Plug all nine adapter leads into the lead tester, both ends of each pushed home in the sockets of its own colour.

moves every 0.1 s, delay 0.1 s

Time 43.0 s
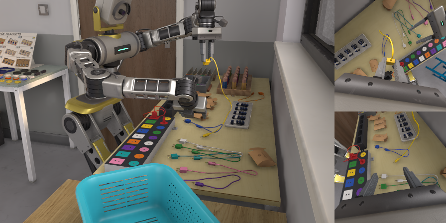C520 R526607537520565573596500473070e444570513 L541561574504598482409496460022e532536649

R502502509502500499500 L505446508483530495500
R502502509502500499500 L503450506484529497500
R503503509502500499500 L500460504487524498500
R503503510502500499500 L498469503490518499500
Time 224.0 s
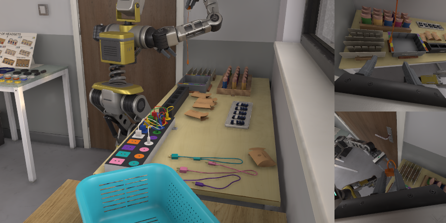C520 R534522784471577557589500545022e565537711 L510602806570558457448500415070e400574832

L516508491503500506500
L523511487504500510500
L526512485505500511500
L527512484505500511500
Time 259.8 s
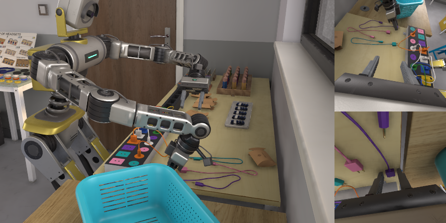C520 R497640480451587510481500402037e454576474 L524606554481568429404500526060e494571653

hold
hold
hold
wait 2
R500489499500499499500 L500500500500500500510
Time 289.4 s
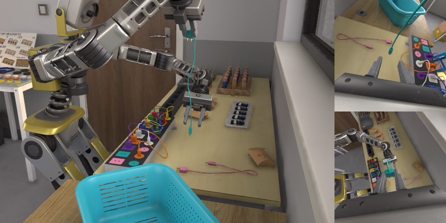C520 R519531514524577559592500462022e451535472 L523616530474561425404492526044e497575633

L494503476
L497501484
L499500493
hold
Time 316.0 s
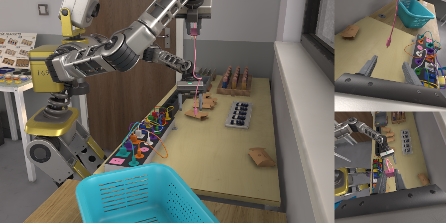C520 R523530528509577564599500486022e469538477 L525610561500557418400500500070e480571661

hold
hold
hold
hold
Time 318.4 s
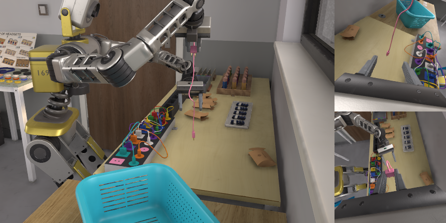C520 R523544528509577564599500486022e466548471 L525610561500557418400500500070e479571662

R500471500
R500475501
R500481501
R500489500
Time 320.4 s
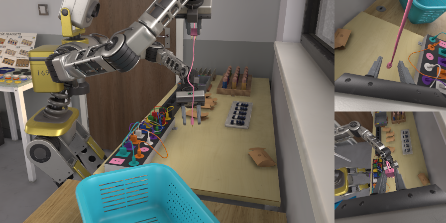C520 R523531528509577564599500486022e469539477 L524616536504569428400506500044e486566637

hold
L501498503500500499490
L502496506501500499482
hold
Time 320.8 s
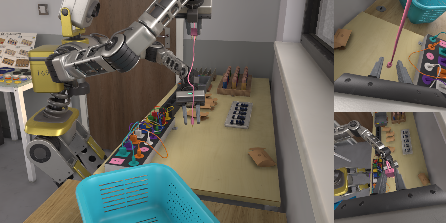C520 R523531528509577564599500486022e469539477 L524615537504569428400506500026e486565637

hold
hold
L500500500500500500474
L500500501
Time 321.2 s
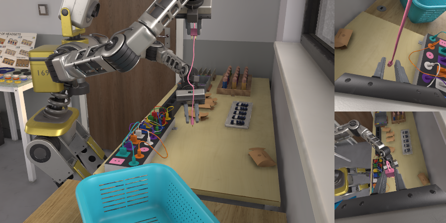C520 R523531528509577564599500486022e469539477 L525615537504570429400506501013e486565638

hold
hold
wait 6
B498500495
B493500482
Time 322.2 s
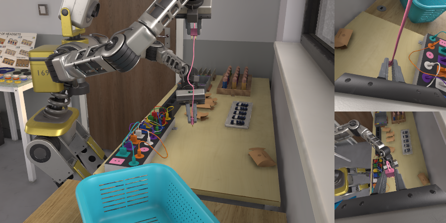C520 R523531528509577564599500486022e469539477 L525615538504570429400506501011e486565638

B486500464
R498499498 L499500498 B480501448
B476501439
L499500499 B476501439
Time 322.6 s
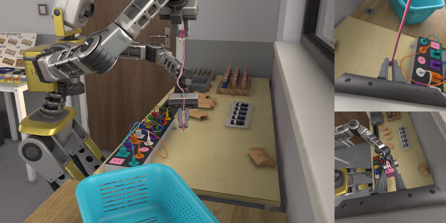C520 R510531514517577562597500474022e454539471 L513615523495570429401506512011e486565630

B479501448
B485501462
B493501480
L502500501
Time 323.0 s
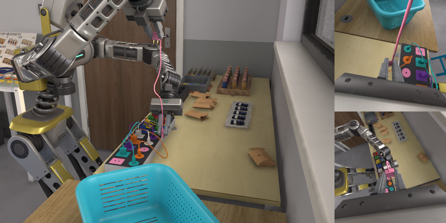C520 R491530500526576559592500461022e427539464 L496615508486570430404507526011e485565616

R502501501 L502500502
hold
hold
hold
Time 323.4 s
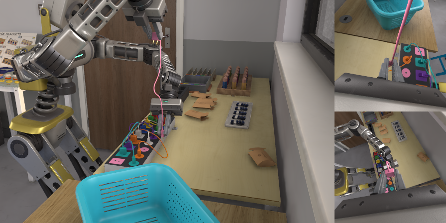C520 R492531500525577559592500461022e426539464 L496615509486570430404507526011e485565616

hold
R491508502497499501500 L491493505500500501500
R481517504494498502500 L480487510500500503500
R470527506491496504500e479508484 L467486515499500504500
R462535508489495505500e474508482 L460493518499500505500
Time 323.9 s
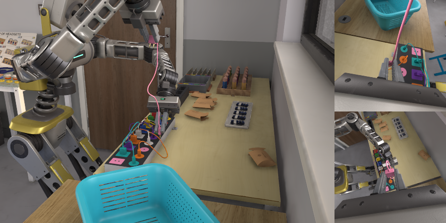C520 R488534501524579556592499462022e424541462 L492612511485569430404505526011e486562619

R458538509488494505500 L469510514
R458538509487494505500 L485525507500501502500
R464533507489495505500 L495527502
R471526506491496504500 L499518501
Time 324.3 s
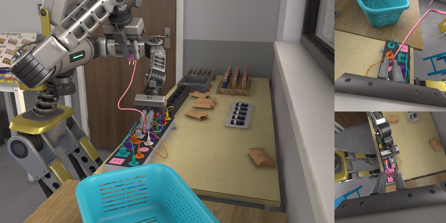C520 R471550505514589542595499469022e413545455 L480615516481568429404501526011e486561625

R480518504494497502500 L500508500
R488512503496498501500
R494506501
hold
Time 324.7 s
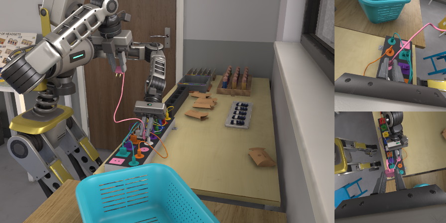C520 R462558507509594534596500474022e409548453 L480620516481568429404500527011e486564625

R500499500
hold
hold
hold
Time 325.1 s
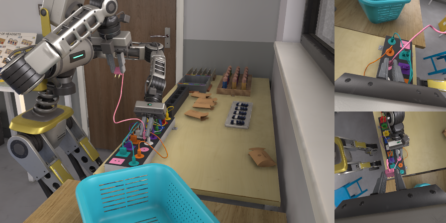C520 R461559507509594533597500474022e409548453 L480620516481568429404500527011e486564625

hold
hold
R501500500
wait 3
L500504499
L500508498
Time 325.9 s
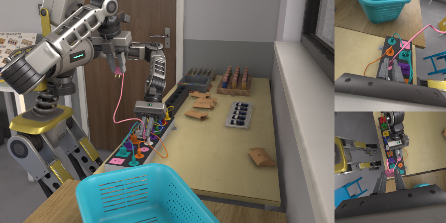C520 R462559507509594533597500474022e409548453 L480620516481568429404500527011e486564625

L500511498
L499510498
L499509497
L499508497
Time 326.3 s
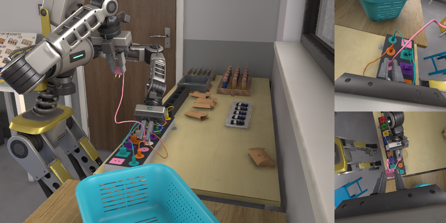C520 R462559507509594533597500474022e409548453 L480624516481568429404500527011e486567624

L500507498
L500506499
L500505500
L500504501
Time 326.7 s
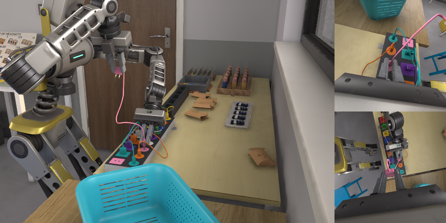C520 R462559507509594533597500474022e409548453 L479627515481568429404500527011e485569622

L500503501
L500503501
hold
hold
L500506502
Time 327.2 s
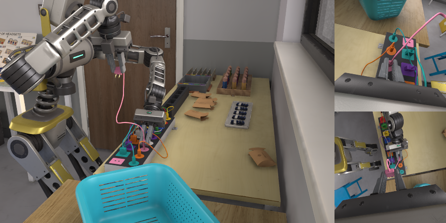C520 R462559507509594533597500474022e409548453 L479627514481567429404500527011e485569623

L500510503
L501513503
L501515503
L500516503
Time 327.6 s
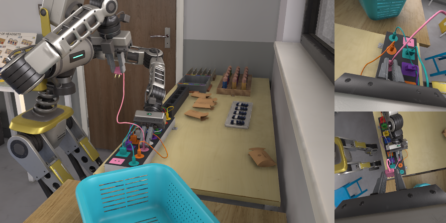C520 R461558507509594533597500474022e409548453 L479629515481566428404501527011e485571623

L500518503
L500519503
hold
hold
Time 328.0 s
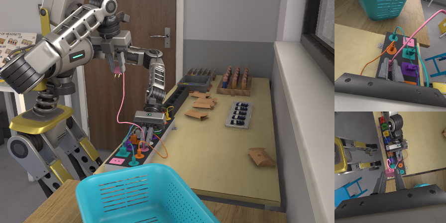C520 R461558507509594533597500474022e409548453 L479629515481565427404501527011e485572623

hold
hold
L501519503
L501519503
L501520503
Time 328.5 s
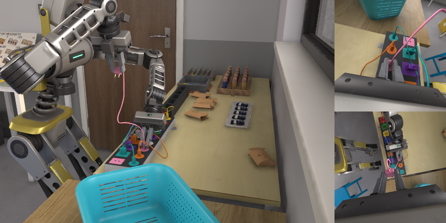C520 R461558507509594533597500474022e409548453 L479630515480565427404501527011e485572623

L500521503
hold
hold
hold
L500512502
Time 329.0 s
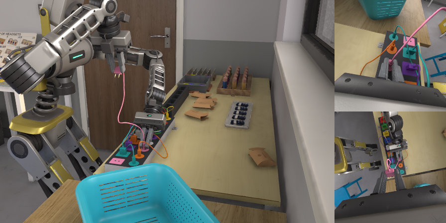C520 R461558507509594533597500474022e409548453 L479630515481565427404501527011e485573623

L500505501
L500501501
L500499501
L500498501
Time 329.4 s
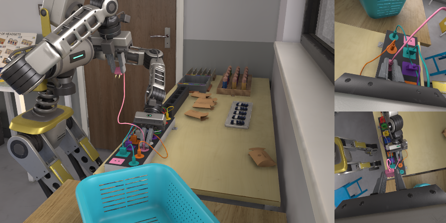C520 R462559507509594533597500474022e409548453 L479630514481567429404500527011e485571622

hold
hold
L500499502500500500511
hold
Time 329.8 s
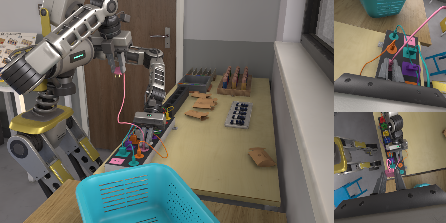C520 R462558507509594533597500474022e409548453 L479630514481568429404500527011e485571622

L500500501
hold
hold
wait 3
R501504505 L502491506
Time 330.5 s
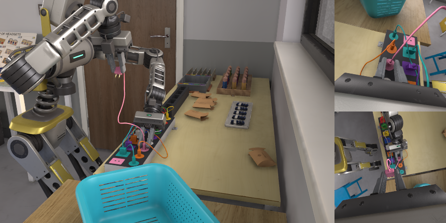C520 R462558507509594533597500474022e409548453 L479630515481568429404500527022e485571622

R503508511499500500500 L504480513
R505512518 L507470523e503478525
R506514523 L508464531501500500500
R508519530499500500500 L510462538503500500500
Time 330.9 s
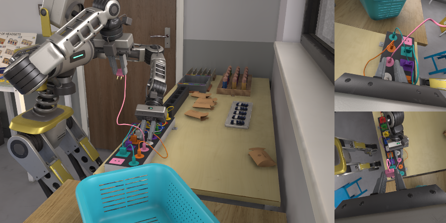C520 R463561511509594532597500474022e411548453 L481622520481568429404500526022e486565629

R509525534 L511464542504500500500
R510533535502500500500 L512464545504500499500
R508540530506500499500 L512465544503500499500
R502545508513500496500 L510470538503500499500
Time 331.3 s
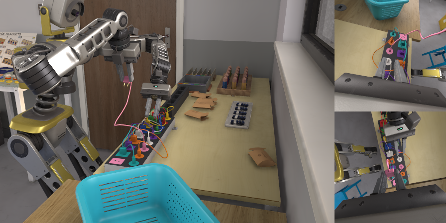C520 R467572525509594532597500474022e419550457 L486606538482571432403500526022e484555645

R495546482519500494500 L508476532503501500500
R489541462522500494500 L505483522503501500500
R487535454523500494500 L504489514
R487532451522500494500 L503495507
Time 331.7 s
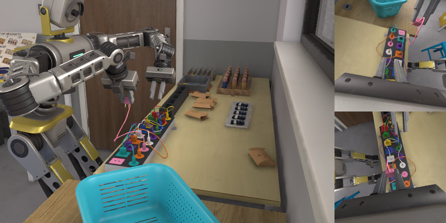C520 R465591520514583554597500474022e401563450 L489596552482574435403500526022e481551657

R487532451521500494500 L501498502
R488535455519500495500
R490537460516500495500
R493536472510499497500
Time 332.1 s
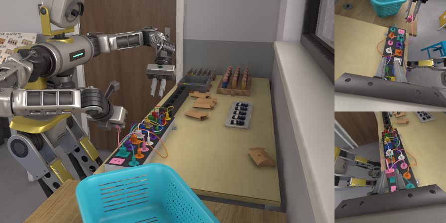C520 R460605500521560577596501473022e377564448 L490594553482574435404500526022e480550658

R495533483505499498500
R497525493
R499516497
R500508499
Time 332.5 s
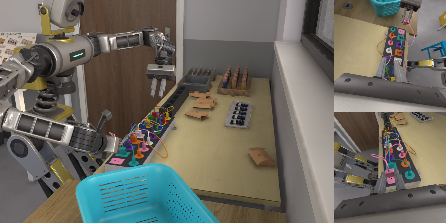C520 R457619491523551583597500474022e377567448 L490594553482574435404500526022e480550658

hold
hold
hold
hold
R501502502
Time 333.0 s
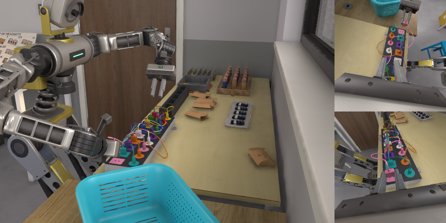C520 R457621491522551583597500474022e377568448 L490594553482574435404500526022e480550658

R502506504
R502509506
R502510506
R501509505
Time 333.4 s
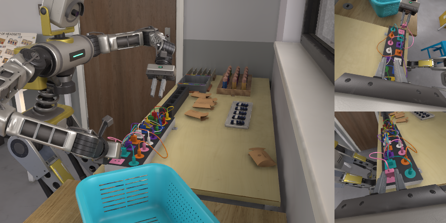C520 R458623493522551583597500474022e378569448 L490594553482574435404500526022e480550658

R501508504
R501506503
R501505502
R500505500
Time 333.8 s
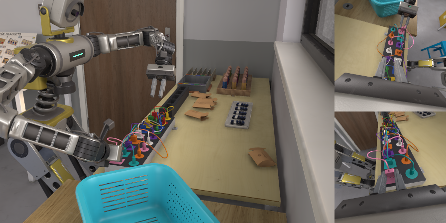C520 R458627494522551583597500474022e379571449 L490594553482574435404500526022e480550658

R500505500
hold
R500503499
hold
hold
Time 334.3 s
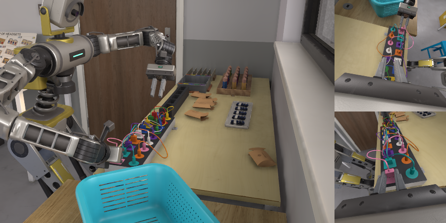C520 R458627495522550583597500474022e380571449 L490594553482574435404500526022e480550658

R500506498
R499509497
R499512497
R499514498
R500515498
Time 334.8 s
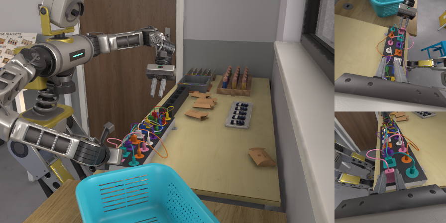C520 R458629495522549584597500474022e380572449 L490594554482574435404500526022e480550658

R500518498 L501501499
hold
R499517498
hold
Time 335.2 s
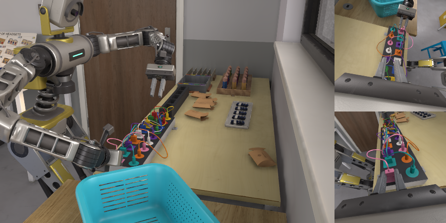C520 R458630494523548585597499475022e381573449 L489594554482574435404500526022e480550658

hold
R500508499
R500504499
R500500499
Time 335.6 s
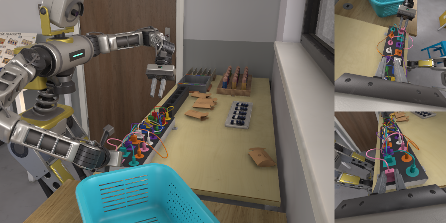C520 R458630494523549584597500474022e381573449 L490594554482574435404500526022e480550658

R500498499
R500497499
hold
hold
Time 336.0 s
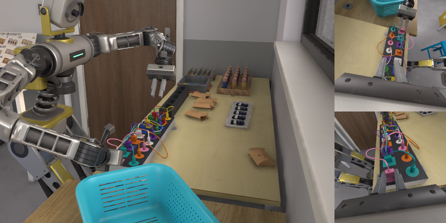C520 R458630495522551583597500474022e380572449 L490594553482574435404500526022e480550658

R500498499500500500511
hold
hold
hold
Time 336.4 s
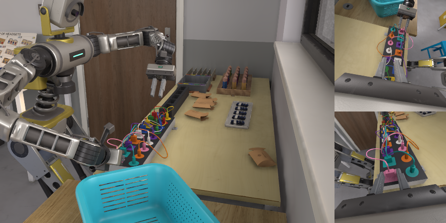C520 R458629494522551583597500474033e380572449 L490594553482574435404500526022e480550658

R500501500
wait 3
R498491494
R496481487
R495470479497500501500
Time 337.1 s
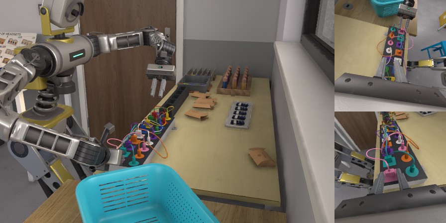C520 R458628493522551583597500474033e380571449 L490594553482574435404500526022e480550658

R493464473494500502500
R491460468489500503500
R490462466486500504500
R492468469486500504500
